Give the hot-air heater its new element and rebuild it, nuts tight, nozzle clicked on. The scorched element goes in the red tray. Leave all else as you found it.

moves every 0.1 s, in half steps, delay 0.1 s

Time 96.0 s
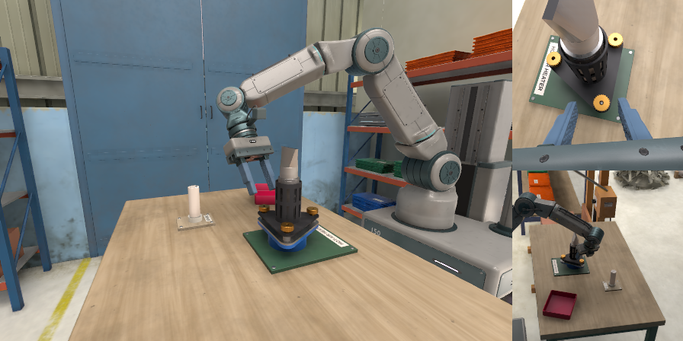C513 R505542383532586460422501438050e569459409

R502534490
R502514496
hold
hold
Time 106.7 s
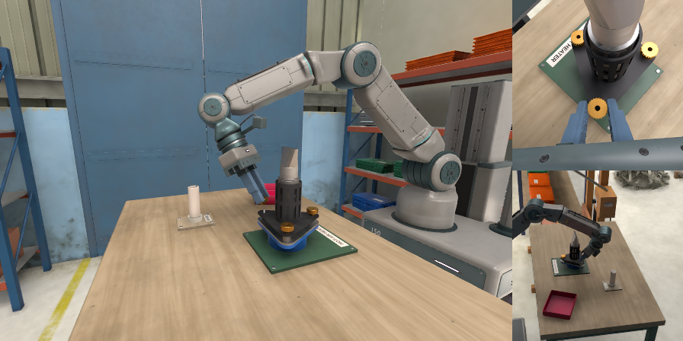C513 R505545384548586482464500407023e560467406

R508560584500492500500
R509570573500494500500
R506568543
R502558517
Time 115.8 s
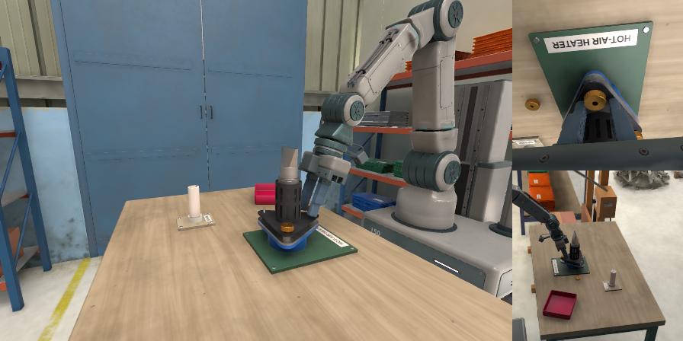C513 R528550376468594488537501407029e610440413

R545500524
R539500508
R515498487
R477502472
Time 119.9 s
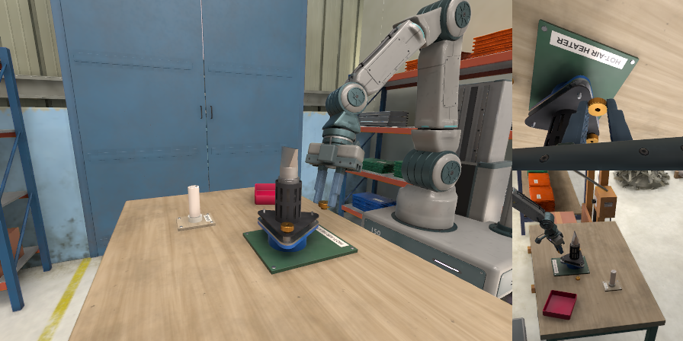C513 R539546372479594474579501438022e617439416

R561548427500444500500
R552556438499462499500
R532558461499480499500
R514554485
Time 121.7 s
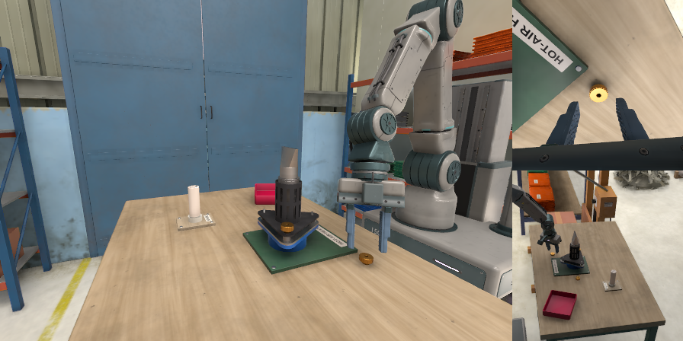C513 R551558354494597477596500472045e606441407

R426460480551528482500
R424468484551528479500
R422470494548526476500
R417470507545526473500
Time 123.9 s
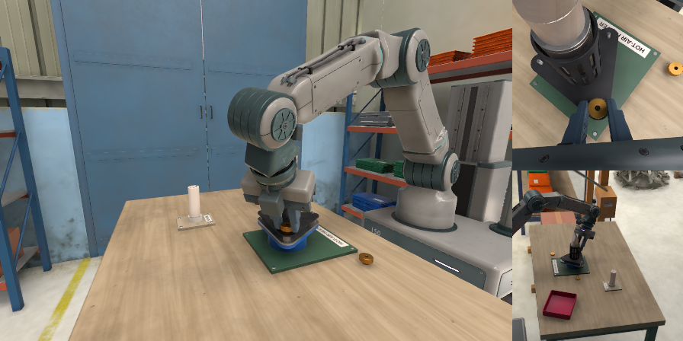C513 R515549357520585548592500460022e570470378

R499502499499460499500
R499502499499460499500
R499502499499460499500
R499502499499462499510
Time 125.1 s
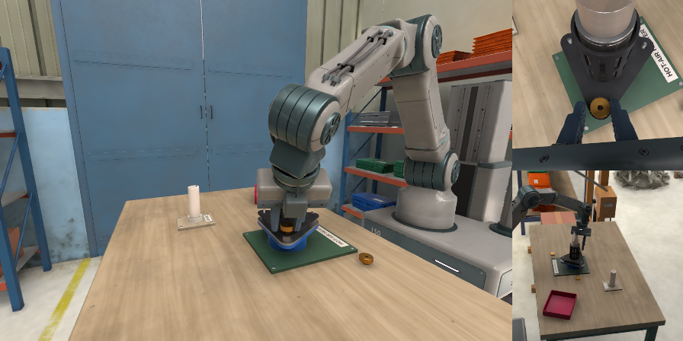C513 R514550357500586552600499501030e575464379

R511502525501518501500
R523502501500514503500
R516500464500510500500
R499498439500504500500
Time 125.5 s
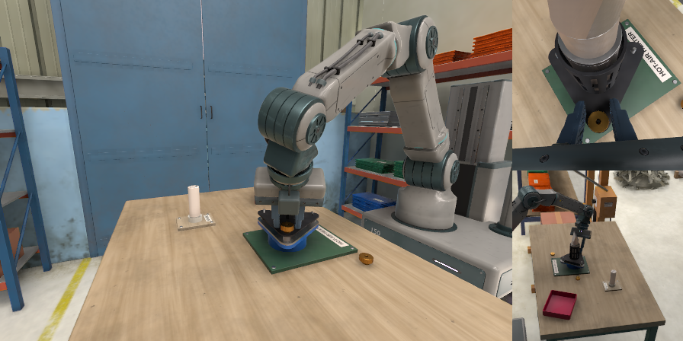C513 R516550361507586551599500487030e575464381

R484498452
R478498490
R484500539
R501500561
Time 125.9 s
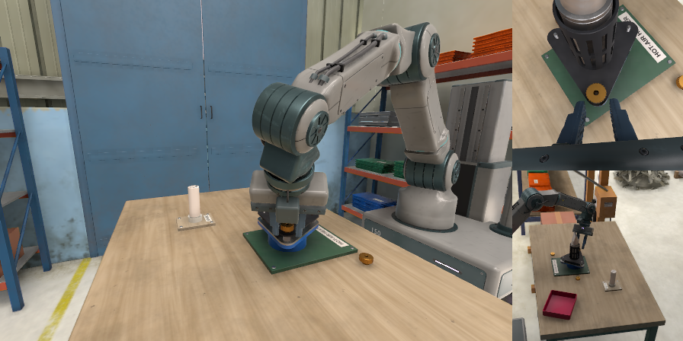C513 R513550353508585552599500486029e572469376

R514500549
R522500513
R515500463
R501500438
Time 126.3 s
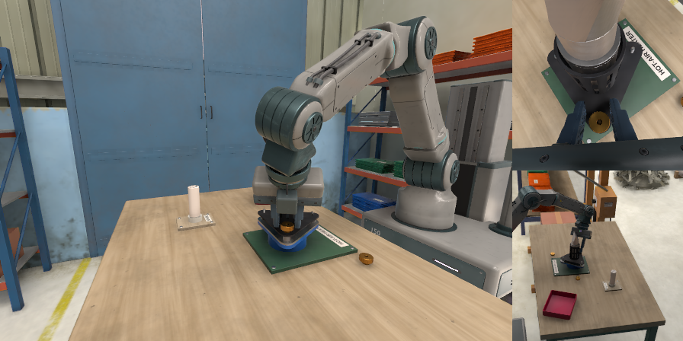C513 R516550361508586551599500486029e575464381

R484500452
R476500492
R485500537
R502498562
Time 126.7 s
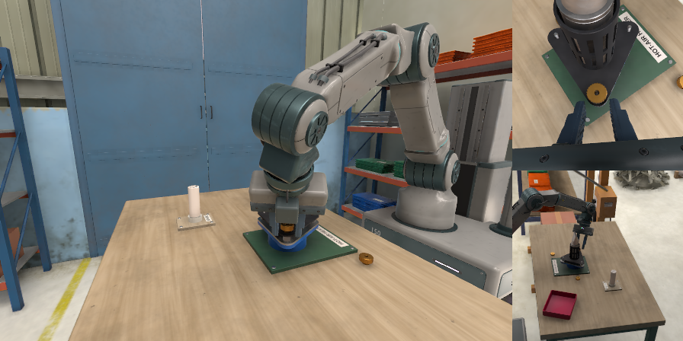C513 R513550353508585551599500486029e572469376

R516498550
R522500510
R515500463
R499500439
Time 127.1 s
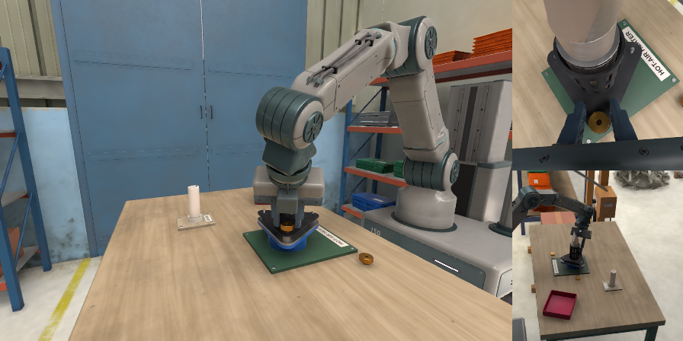C513 R516550361508586551599500486029e575464381

R486500454
R476500492
R485500537
R501498561
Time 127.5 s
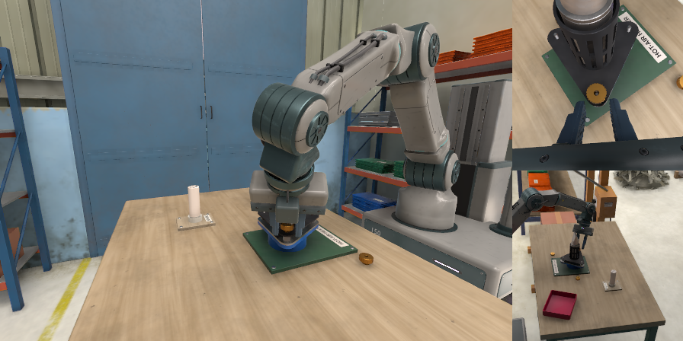C513 R513550353508585552599500486029e572469376

R514498549
R522500510
R515500463
R498500440
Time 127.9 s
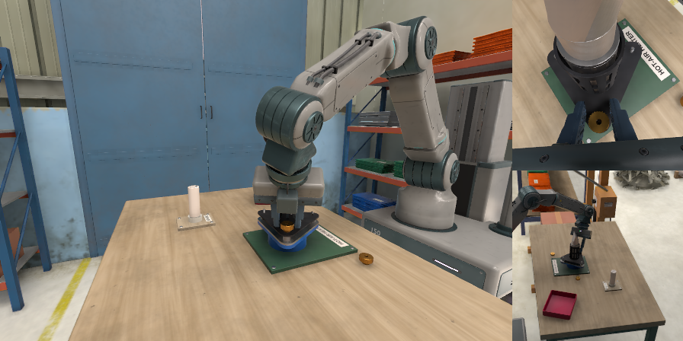C513 R516550361508586551599500486029e575464381

R486500454
R476500492
R484500539
R501498561
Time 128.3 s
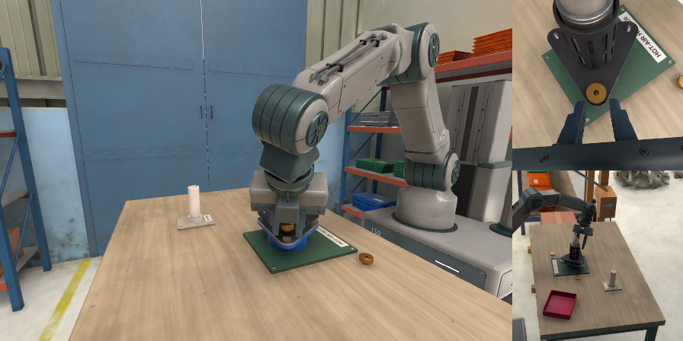C513 R513550353508585551599500486029e572469376

R516500550
R522500513
R513500464
R498498440
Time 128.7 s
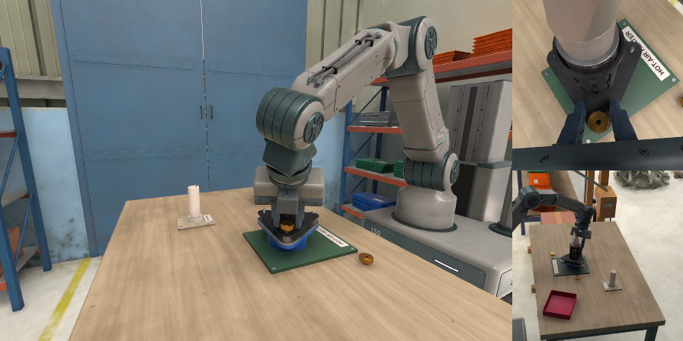C513 R516550361508586551599500486029e575464381

R484498452
R476500492
R485502537
R504500561
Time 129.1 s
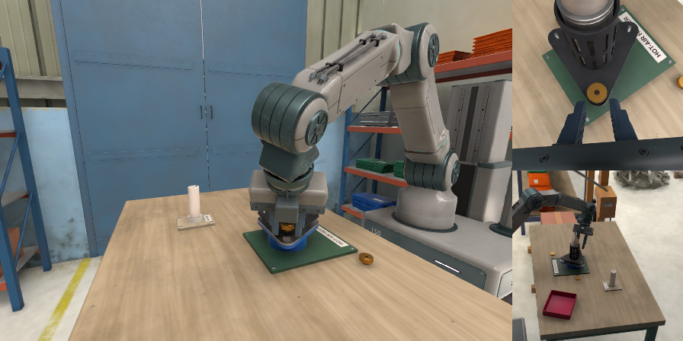C513 R513550353508585551599500486029e572469376

R514500549
R521500508
R513500464
R499500448
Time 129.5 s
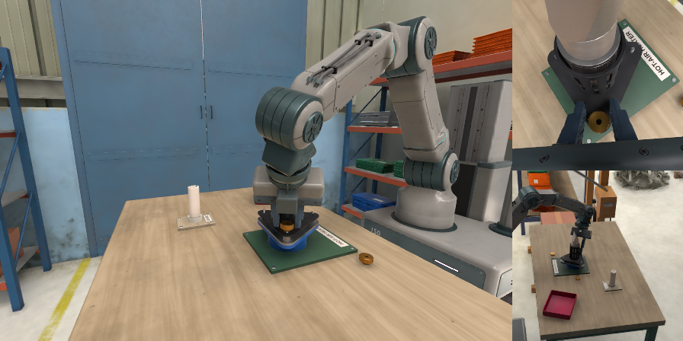C513 R516550360507586551599500486030e575465380

R486500464
R480500496
R485500535
R500502554
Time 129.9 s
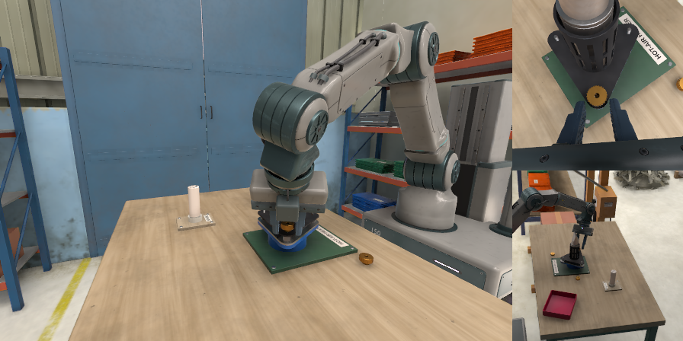C513 R514550354508585551599500486029e573468377

R512500540
R519498507
R513500467
R499500448
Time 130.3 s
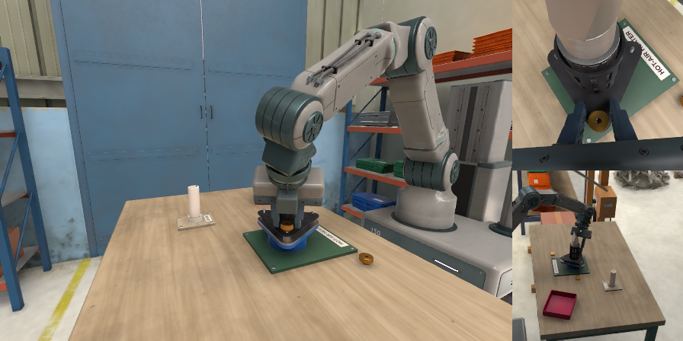C513 R516550360508586551599500486029e575464381

R487502461
R480500496
R487500536
R501500552
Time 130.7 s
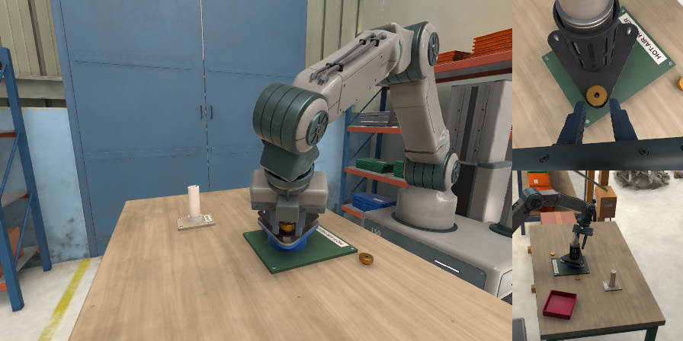C513 R514550354508585551599500486029e573468377

R513500539
R521498508
R515500481
R503500473
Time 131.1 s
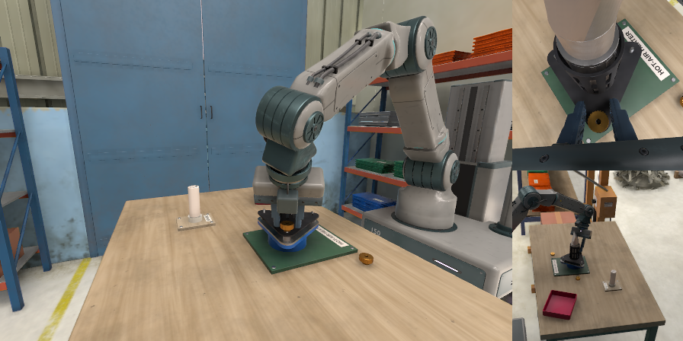C513 R516549361508586551599500486029e575464381

R495500480
R492496491
R493496501
hold
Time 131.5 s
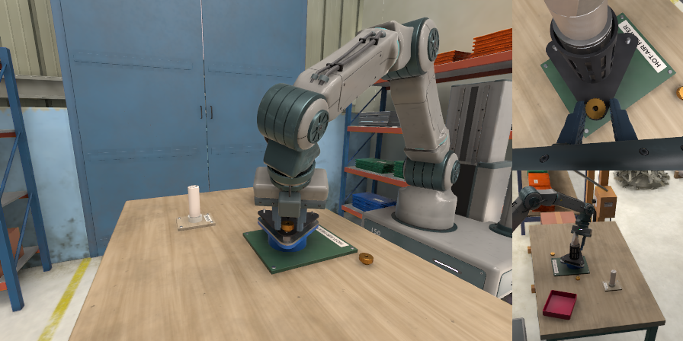C513 R515549357507586551599500486029e574466379

hold
R500500500500500500488
hold
hold
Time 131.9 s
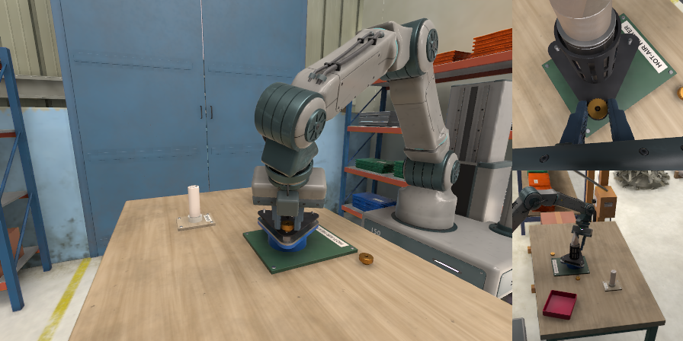C513 R515549357508585551599500486023e574466379

hold
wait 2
R499498499500484500500
R497496500500468500500
R500494500500462500500
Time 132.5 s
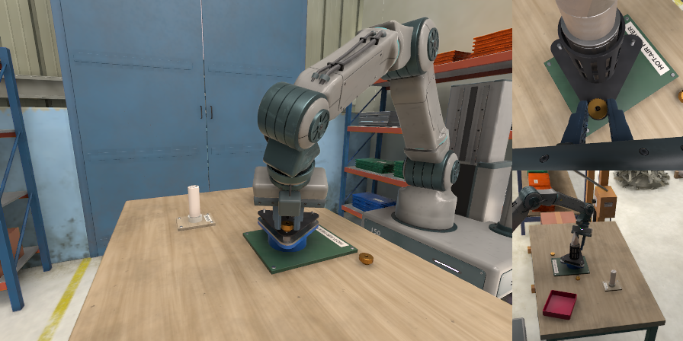C513 R515549357504585552600499493023e574465379

R499494499500464500500
R500496500500478500500
R500498500
hold
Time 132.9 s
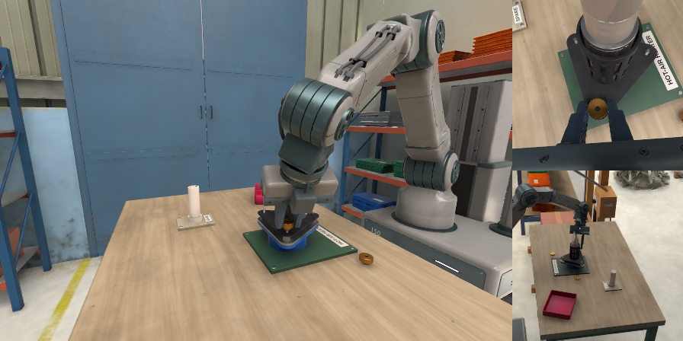C513 R515548357493585551599500514023e578462381

R500500500500500500500
R500498500
R499482496
R497472484
R485496457500502500500
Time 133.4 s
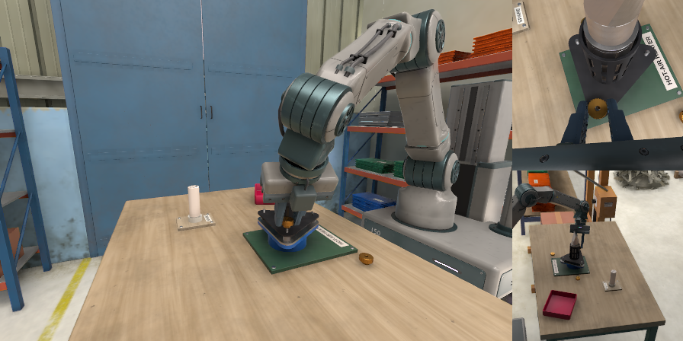C513 R514546356493586551599500514023e578461381

R473536431
R470566425500502500500
R477572438
R485566465
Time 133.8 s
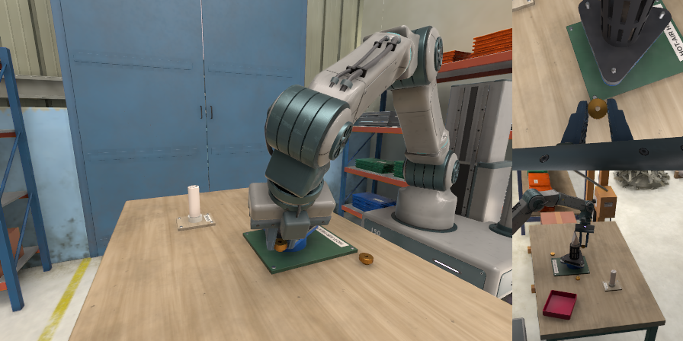C513 R509554343494585552599499512023e572471373

R494558487
R499542499
R500526500
R500514500
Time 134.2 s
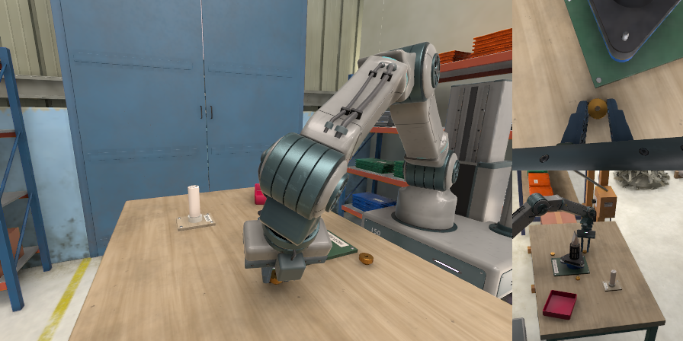C513 R508565340494586551599500512023e569479368

R501504501500500500522
hold
hold
hold
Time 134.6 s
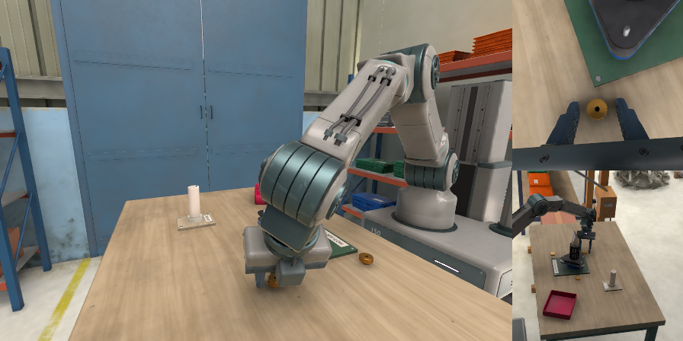C513 R508566340494586551599500512045e568480367

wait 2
R501478501494498500500
R504452504487494498500
R515422516475488496500
R528404528462482494540
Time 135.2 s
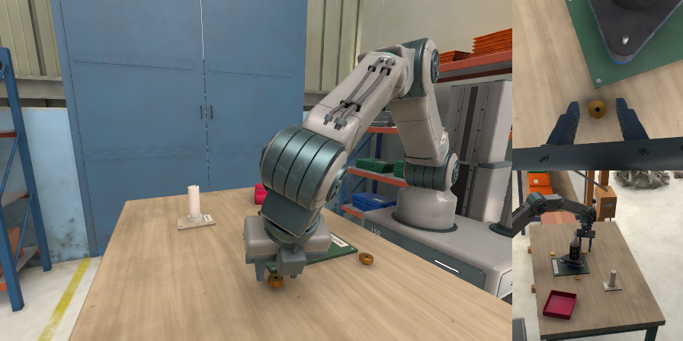C513 R508561340494588547599500514045e570476370

R542394543452478489500
R549396555450474486500
R546406563455478486500
R537418571465482488500
